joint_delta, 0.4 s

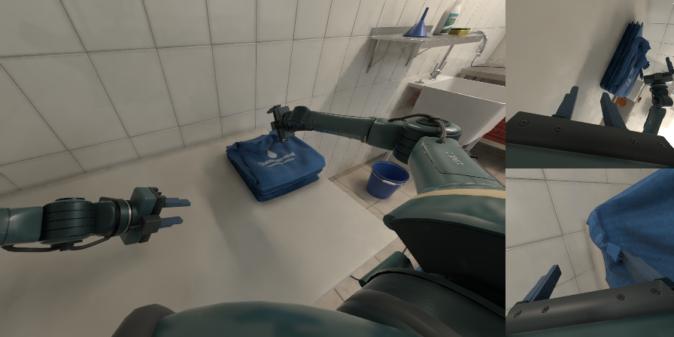R joints 79 60 -89 77 -136 32 137, 681 -446 943, 84 -12 -53, -53 -1 -85, 110. L joints 111 30 -132 115 -130 6 -42, 442 -10 914, 26 -72 -64, 21 -61 77, 41. Torso joints 359. Base. Head -28 40. Camera 104 -40 1297, 68 -36 -64, -47 -88 0

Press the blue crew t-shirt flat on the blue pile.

R503475503461514492479500 B500500500
